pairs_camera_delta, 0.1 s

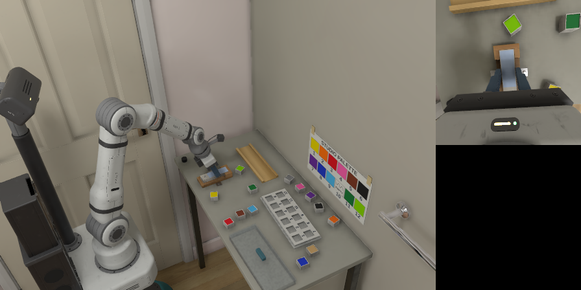R -12 105 1756, 36 63 69, 41 55 -73, 32. Base. Camera 2022, -7 -78 -63

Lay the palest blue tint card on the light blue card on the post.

position x=+0 y=+0 z=+0 grip=-1 | base forward=+0 left=+0 turn_left=+0.0
